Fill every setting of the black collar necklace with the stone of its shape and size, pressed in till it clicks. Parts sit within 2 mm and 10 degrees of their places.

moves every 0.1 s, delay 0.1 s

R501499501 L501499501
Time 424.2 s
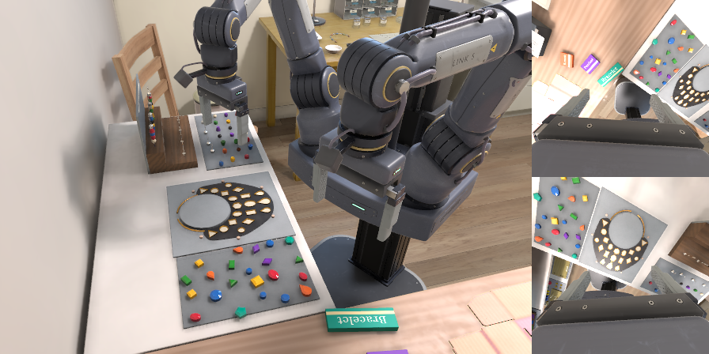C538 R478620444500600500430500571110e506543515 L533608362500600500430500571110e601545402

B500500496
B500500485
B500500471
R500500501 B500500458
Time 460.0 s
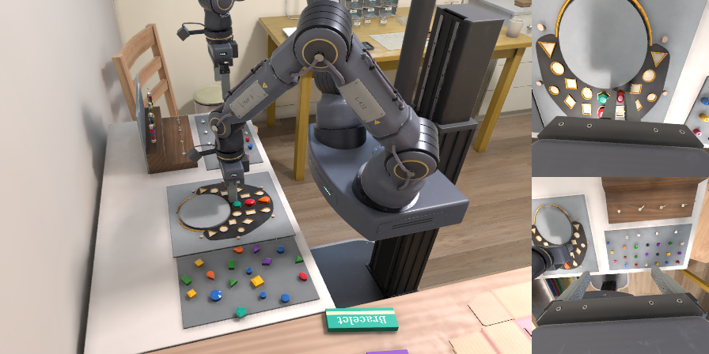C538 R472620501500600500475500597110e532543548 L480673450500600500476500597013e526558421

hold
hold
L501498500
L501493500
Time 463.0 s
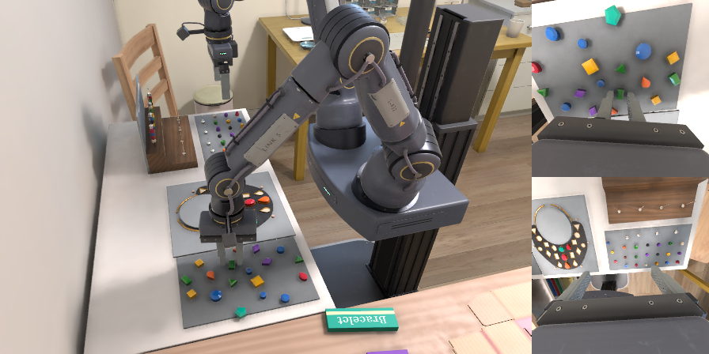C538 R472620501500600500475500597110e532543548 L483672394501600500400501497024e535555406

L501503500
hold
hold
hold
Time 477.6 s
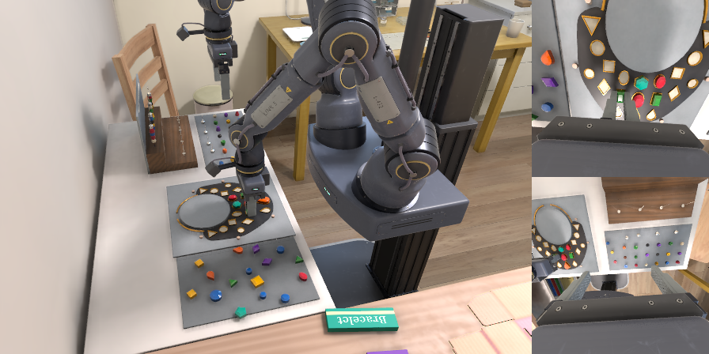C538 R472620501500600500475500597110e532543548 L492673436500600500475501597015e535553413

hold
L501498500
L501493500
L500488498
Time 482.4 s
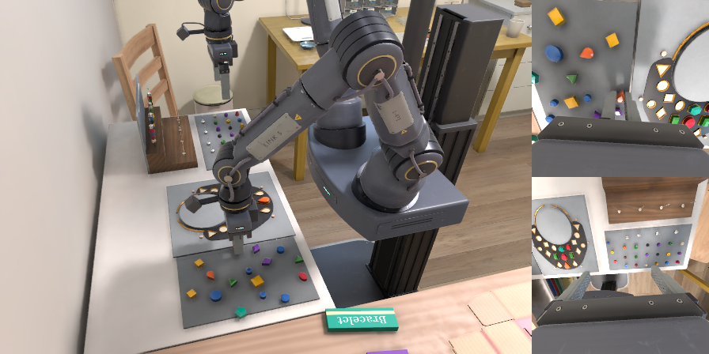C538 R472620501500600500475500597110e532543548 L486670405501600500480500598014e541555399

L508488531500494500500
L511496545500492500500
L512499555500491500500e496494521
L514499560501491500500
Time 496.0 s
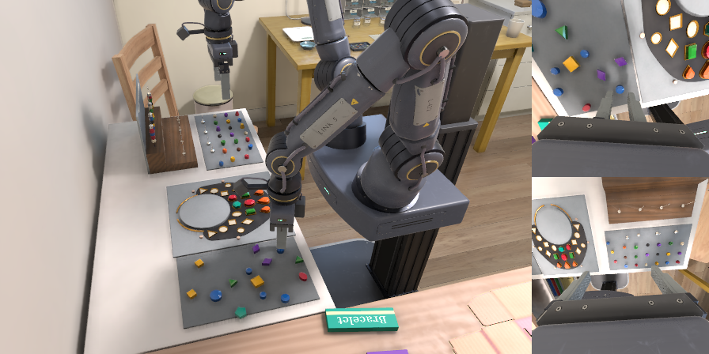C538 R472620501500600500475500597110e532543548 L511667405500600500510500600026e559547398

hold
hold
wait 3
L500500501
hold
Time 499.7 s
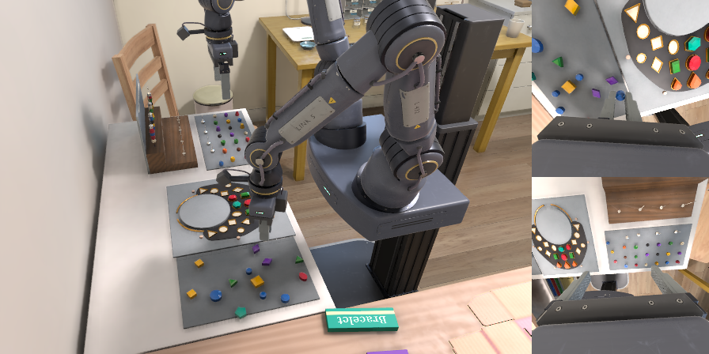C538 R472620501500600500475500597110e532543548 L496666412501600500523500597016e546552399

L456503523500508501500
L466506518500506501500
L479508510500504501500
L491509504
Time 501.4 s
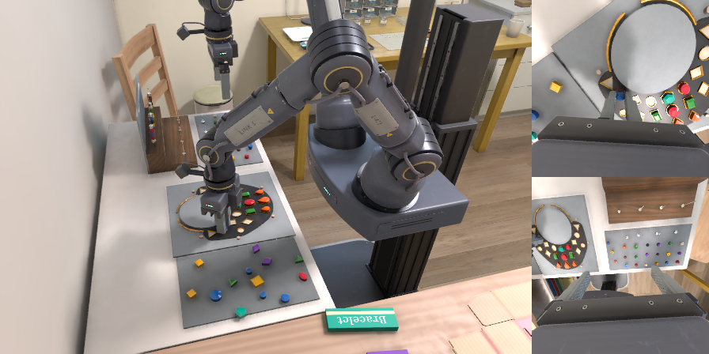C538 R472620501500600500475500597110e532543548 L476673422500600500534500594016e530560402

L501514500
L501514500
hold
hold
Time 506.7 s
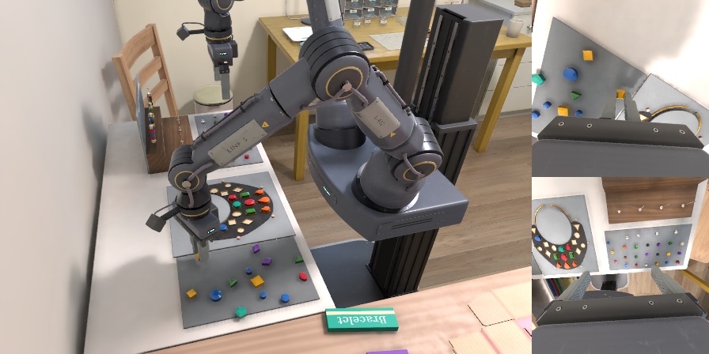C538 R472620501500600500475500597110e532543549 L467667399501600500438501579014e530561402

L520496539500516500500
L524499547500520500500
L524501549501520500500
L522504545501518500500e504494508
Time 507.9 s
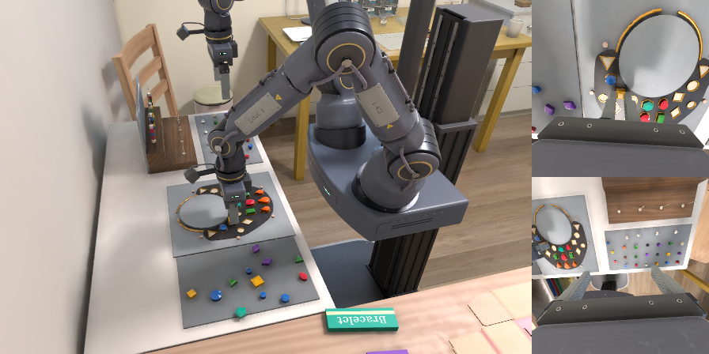C538 R472620501500600500475500597110e532543548 L482672428500600500476500597014e532556410

L501500499
L502502499
L502503500
L501503500
L500505500
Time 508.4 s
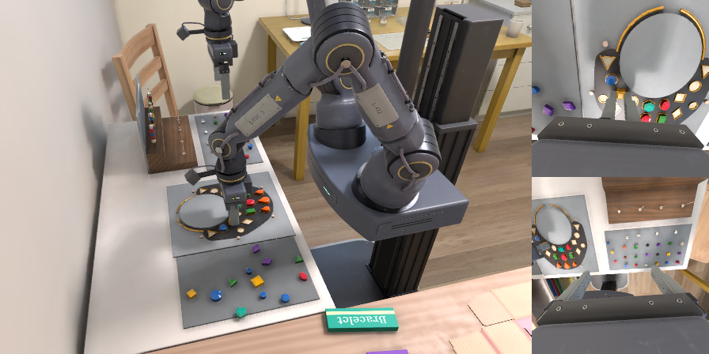C538 R472620501500600500475500597110e532543548 L482673428500600500476500597014e532556410

L501508500
L501512500
L501515500
hold
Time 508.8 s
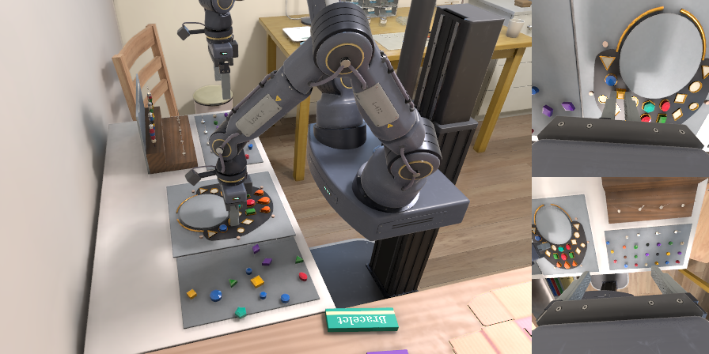C538 R473620501500600500475500597110e532543548 L482673428499600499476501597014e531556410

L501513500
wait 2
L501506500501500499510
L501501500501500499506
L501500500
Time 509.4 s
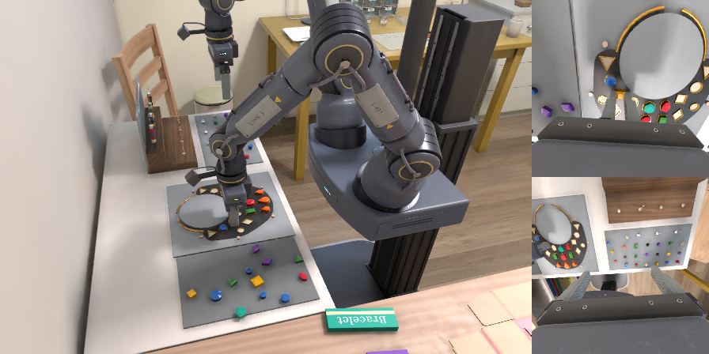C538 R472620501500600500475500597110e532543548 L482673428500600500476500597014e531557410

hold
hold
L501498500
L501493500
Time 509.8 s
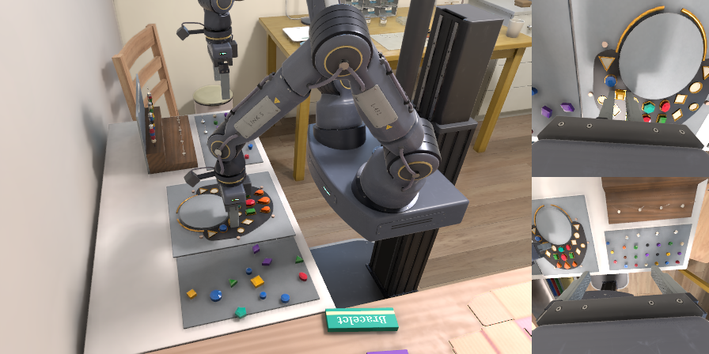C538 R472620501500600500475500597110e532543549 L482673428501600500476500597020e531557410

L502487500500501500500
L506483495500504500500
L512483488500509500500
L524489475499518500500
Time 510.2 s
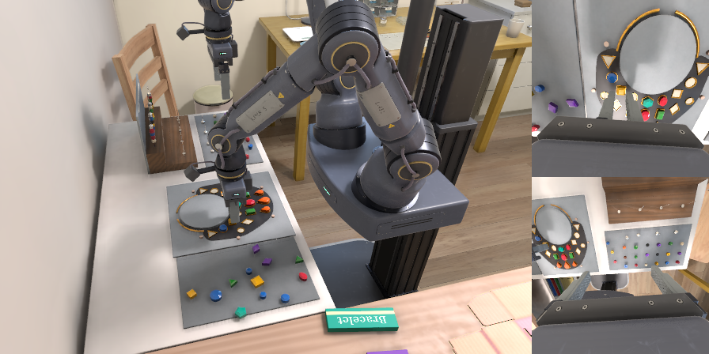C538 R472620501500600500475500597110e532543549 L484668426501600500480500598020e537553407

L535496464500526500500
L541499457500532500500
L544500453500535500500
L547501451500536500500
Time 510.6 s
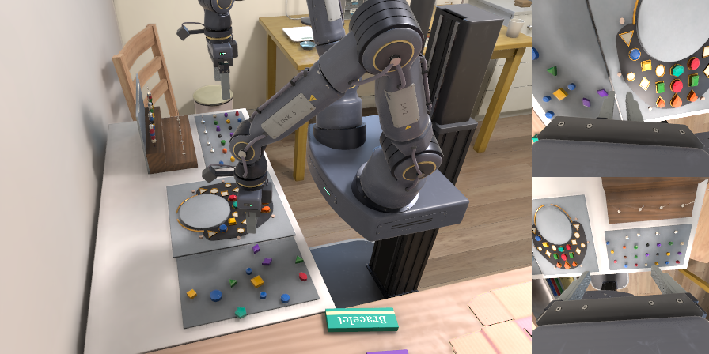C538 R472620501500600500475500597110e532543548 L496666413501600500514500599020e549551399

L545501454500535500500
L541501458499532500500
L534502465499527500500
L522501477499518500500
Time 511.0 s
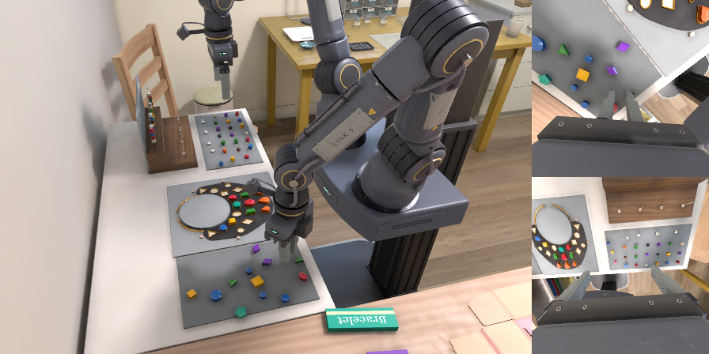C538 R472620501500600500475500597110e532543548 L517667390500600500565500576020e569548393

L512501488499510499500
L505500496
L502500499500501500500
hold
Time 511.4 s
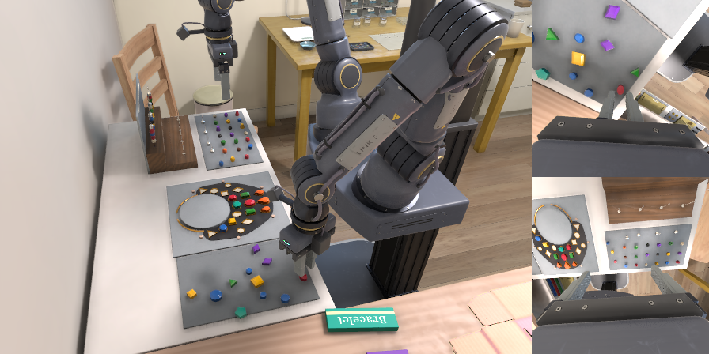C538 R472620501500600500475500597110e532543548 L522667385500600499575500566020e571548392

hold
L500502501500500500506
L500504501
L501507500
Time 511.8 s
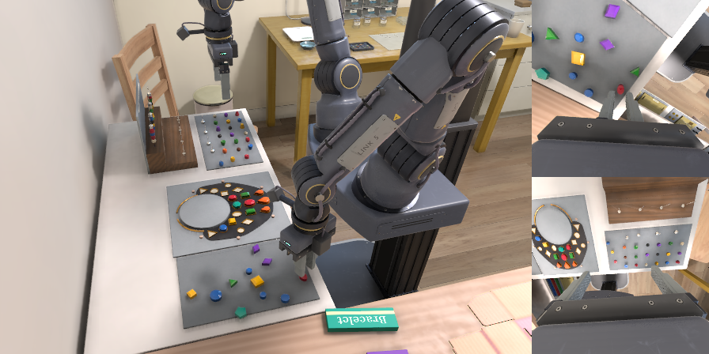C538 R472620501500600500475500597110e532543548 L522668385500600500575500566020e570548392

L501509500
L501510501
L500509501
L501506501
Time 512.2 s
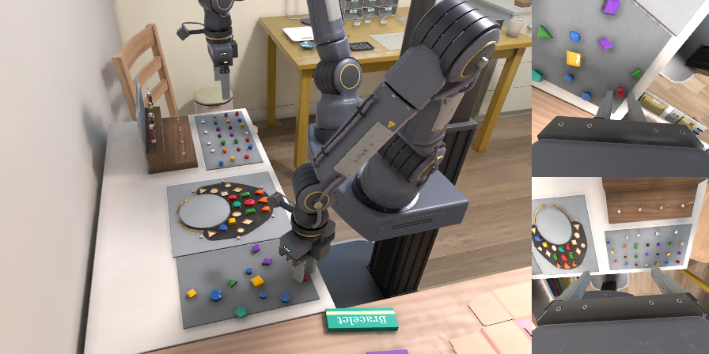C538 R472620501500600500475500597110e532543548 L522672385500600500575500566026e566550390

L501503500
L501501500
hold
hold
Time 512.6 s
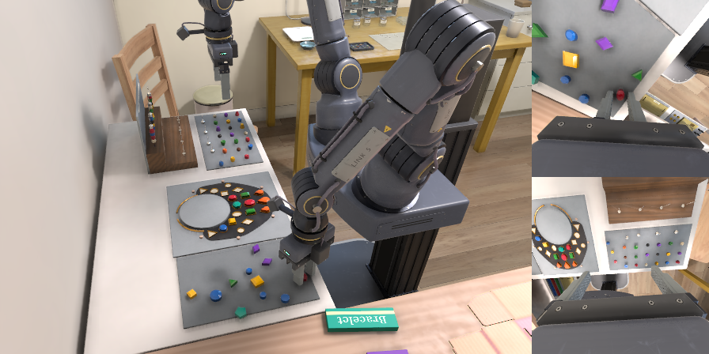C538 R472620501500600500475500597110e532543548 L522674385500600500575500566026e566550389

L500499500500500500474
hold
hold
hold
hold
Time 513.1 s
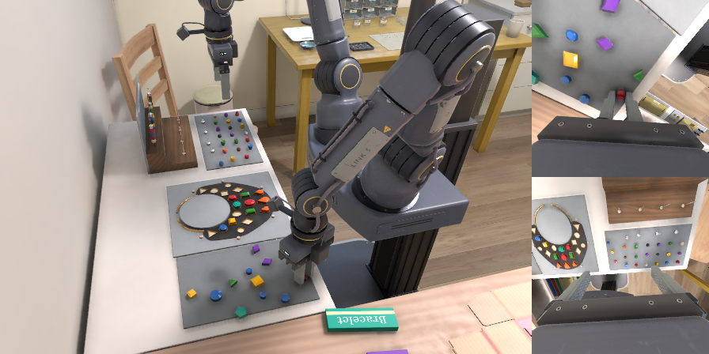C538 R472620501500600500475500597110e532543548 L522674385500600500575500566014e566550389

hold
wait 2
L501493501
L500487502
L497483506500497500500
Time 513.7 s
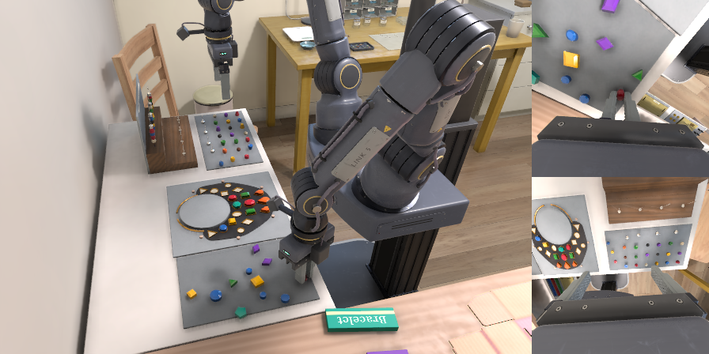C538 R472620501500600500475500597110e532543548 L522673385500600500575500566013e566550390

L492483512500492500500
L482488524500485500500
L474495535500478500500
L468499544500473500500
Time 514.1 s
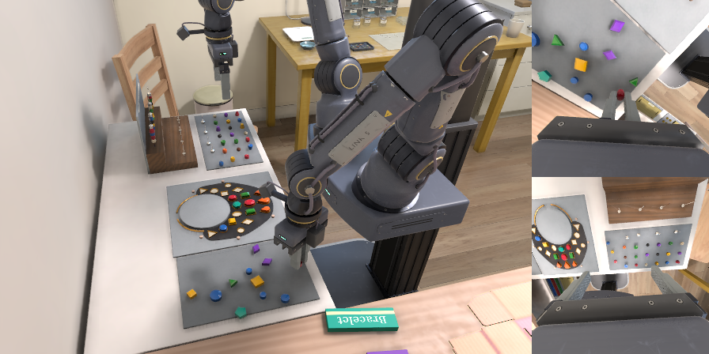C538 R472620501500600500475500597110e532543548 L516666393500600500563500578013e565548394

L467500546500471500500
L465500548501470500500
L465499547501470501500
L466500547500470501500
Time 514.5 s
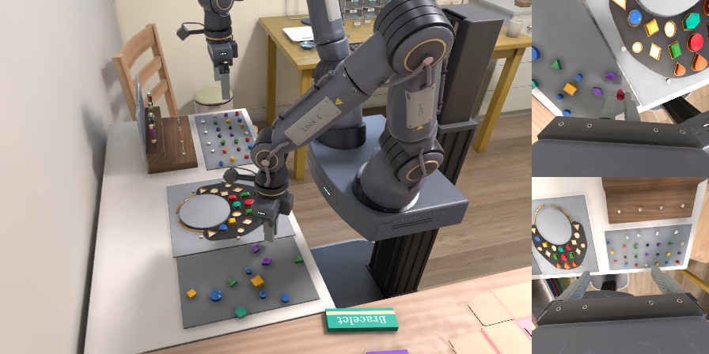C538 R472620501500600500475500597110e532543548 L502666411501600500530500596013e553549398

L467502545500471501500
L471504539501475500500
L477506532501480500500
L487508518500488501500
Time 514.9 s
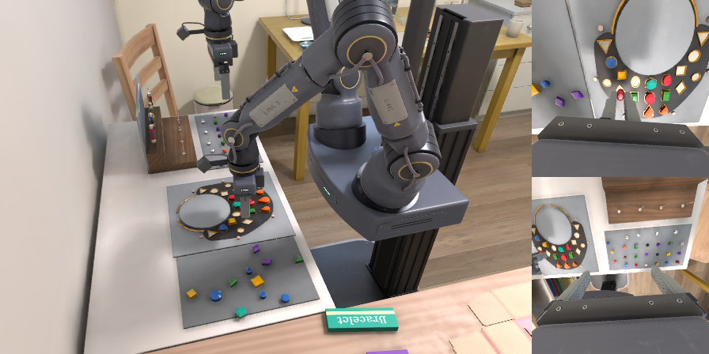C538 R472620501500600500475500597110e532543548 L487667432501600500484500599013e536553411

L495509508500494501500
L499507502
L500505500
hold
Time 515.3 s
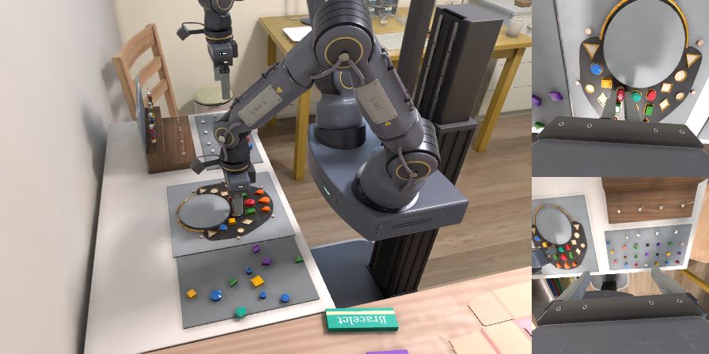C538 R472620501500600500475500597110e532543548 L484671435501600500476500597013e532555413

hold
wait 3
L502499500
hold
hold
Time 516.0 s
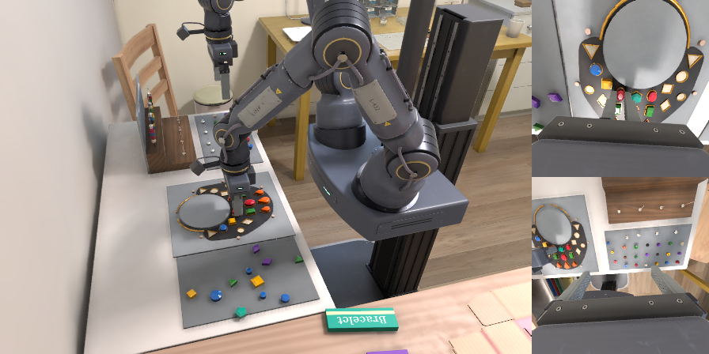C538 R472620501500600500475500597110e532543548 L484671435501600500476500597013e532555413

hold
L501501499
L500502499
L500503500
L501503500
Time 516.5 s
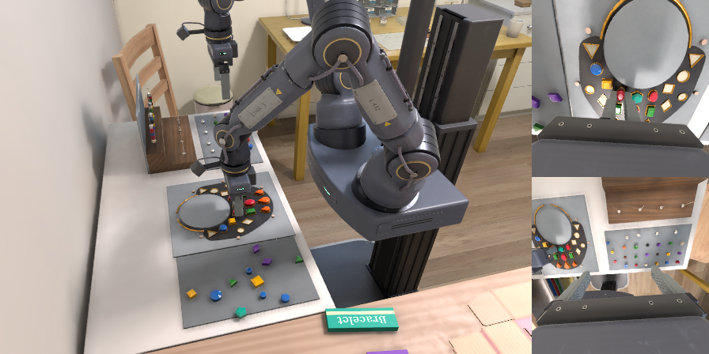C538 R472620501500600500475500597110e532543548 L484672435501600500476500597013e532555413

L501505500
L501507500
L501511500
L501514500
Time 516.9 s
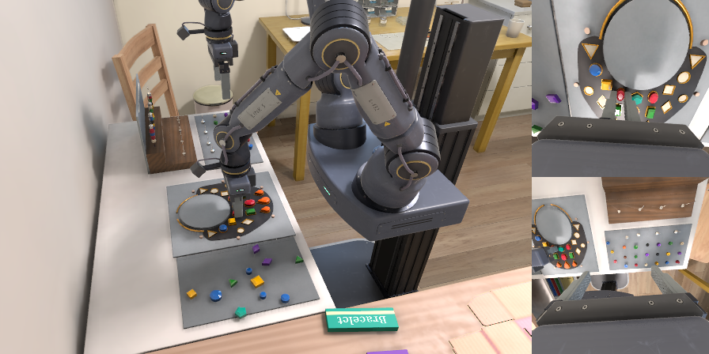C538 R472620501500600500475500597110e532543548 L484673435500600500476500597013e531556413

L501514500
hold
hold
L501506500500500500510
L501500500500500499506
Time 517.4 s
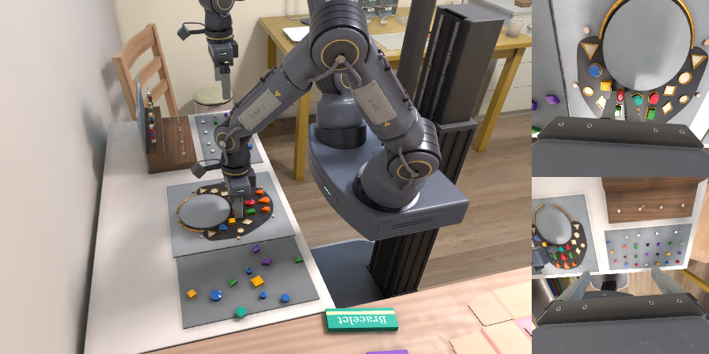C538 R473620501500600500475500597110e532543548 L484673435500600500476500597013e531556414

L501499500
hold
hold
L502498500
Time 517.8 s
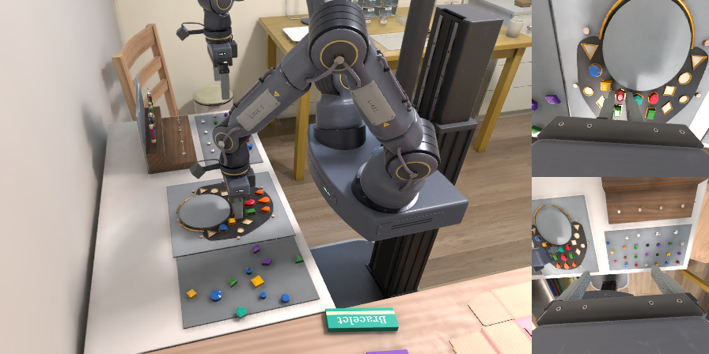C538 R472620501500600500475500597110e532543548 L484673435501600500476500597019e531556413

L502493500
L501488499
L503484492500497501500
L508483482500493501500
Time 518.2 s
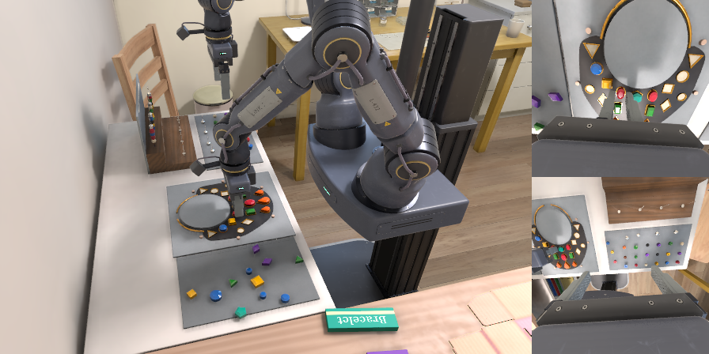C538 R472620501500600500475500597110e532543549 L484671435501600500476500597019e533555413

L515489466500486500500
L520496452500479500500
L522500448500478500500
L521502452500480500500
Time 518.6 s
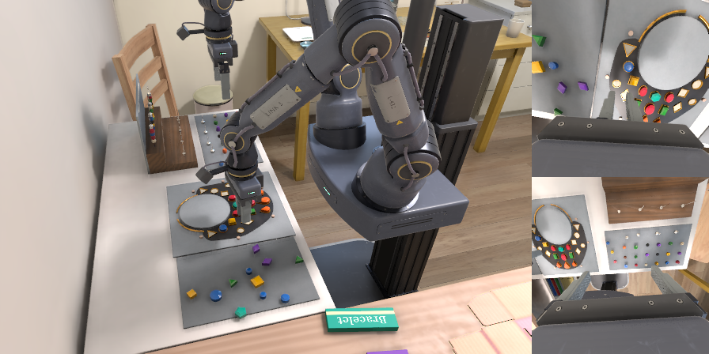C538 R472620501500600500475500597110e532543548 L491666418500600500453500588019e545550405

L514502468500486500500
L507501483500492500500
L504500494
L502500499
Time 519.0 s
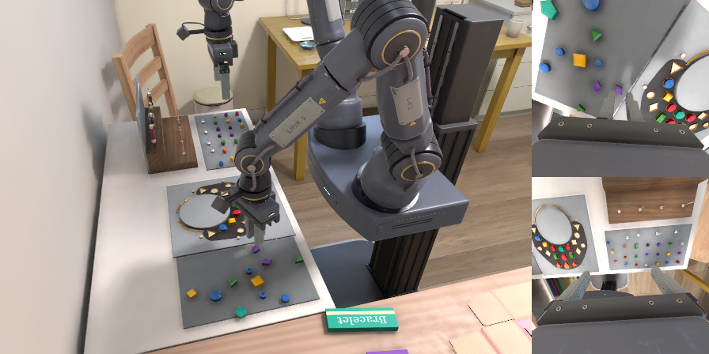C538 R472620501500600500475500597110e532543548 L496667406500600501438500578019e548549402

hold
hold
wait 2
L501502500500500500507
L501505500e495503496
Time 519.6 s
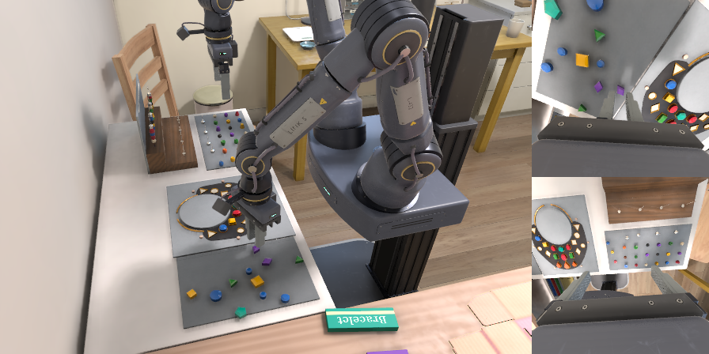C538 R472620501500600500475500597110e532543548 L496667406500600500438500578019e548550403

L501508500e493504496
L501509501e492505498
L501510500
L501509500
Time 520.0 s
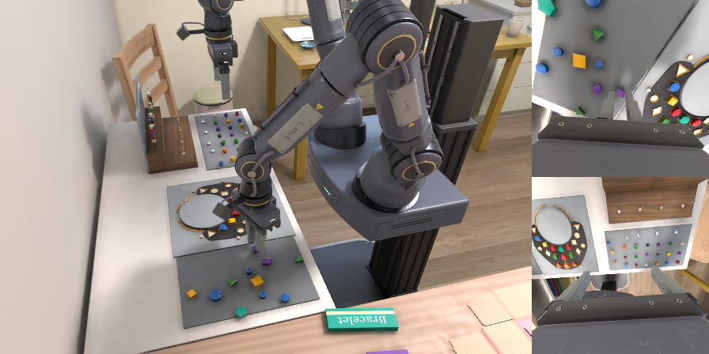C538 R472620501500600500475500597110e532543548 L496671406500600500438500578020e545551401

L500506500
L500503500
hold
hold
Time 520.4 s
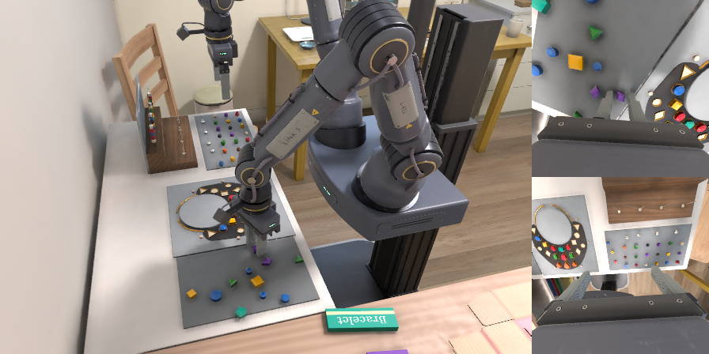C538 R472620501500600500475500597110e532543548 L496673406500600500438500578026e543552401

hold
L501499501500500500474
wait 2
L501500500
hold
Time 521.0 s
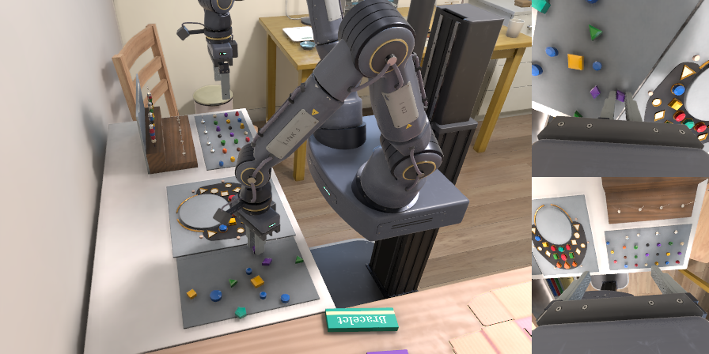C538 R472620501500600500475500597110e532543548 L496673406500600500438500578014e543552401

hold
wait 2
L501494500
L501487501500501500500
L499482508500504500500
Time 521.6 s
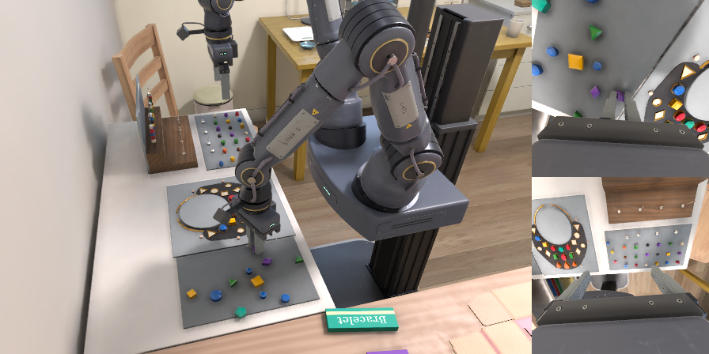C538 R472620501500600500475500597110e532543548 L496672406501600500438500578014e545551401

L497483517500509500500
L492488533500518500500
L488495548500527500500
L486499558500532500500
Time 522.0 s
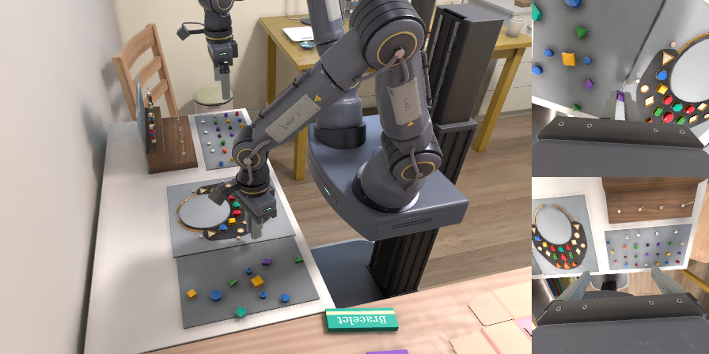C538 R472620501500600500475500597110e532543548 L494666413500600500450500587014e546550404

L486500562500534500500
L486500563500535500500
L485501562500535501500
L487504554501530501500
